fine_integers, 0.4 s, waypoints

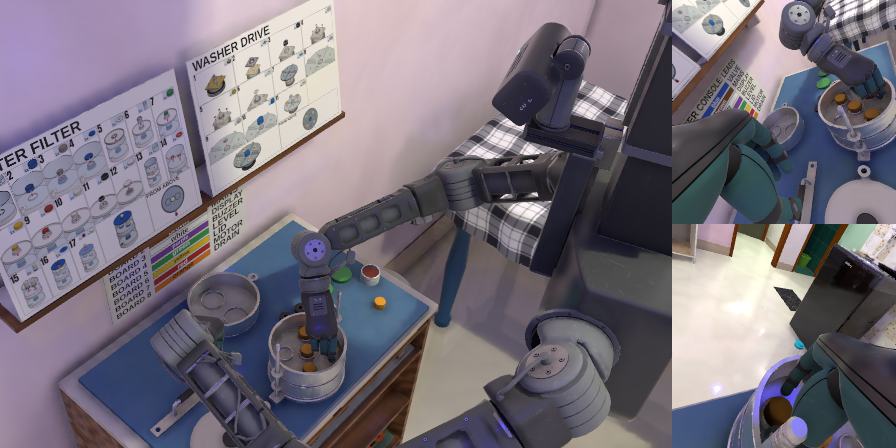R 455 -23 94, -13 -5 -99, -45 89 2, 23, tips 15 21 125, 15 74 126, 7 43 72, -10 41 64. L 602 211 247, 0 0 -100, -29 96 0, 26, tips 15 -26 124, 21 -67 126, 4 -67 125, -13 -68 121. Base. Camera 156 933 1390, 23 -69 -68, -93 -37 7
45477,-2340,9376,6946,-29187,265,2294,1463,2059,12466,1512,7371,12595,665,4336,7196,-1005,4082,6381,60235,21132,24680,-4583,31055,-11,2619,1488,-2623,12405,2117,-6744,12560,400,-6742,12486,-1282,-6827,12131,0,0,0

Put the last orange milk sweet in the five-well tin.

45475,-2328,10186,6950,-29189,261,2244,1477,2043,12472,1511,7271,12595,665,4325,7334,-1005,4012,6549,60229,21159,24655,-4583,31054,-13,2658,1485,-2634,12405,2119,-6739,12562,315,-6787,12476,-1285,-6833,12128,-4,-14,0
